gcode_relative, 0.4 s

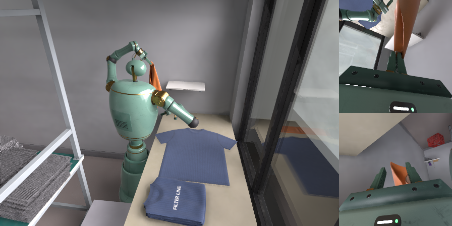R 350 -100 943, 14 84 -53, -99 16 0, 54. L 358 41 1419, 39 -55 -74, 81 59 -1, 3. Base. Camera -1191 -948 1877, 79 40 -47, 46 -89 1

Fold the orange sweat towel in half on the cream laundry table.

T2 G91 G1 X0.0 Y0.0 Z0.0 A0.0 B0.0 C0.0 S0.3
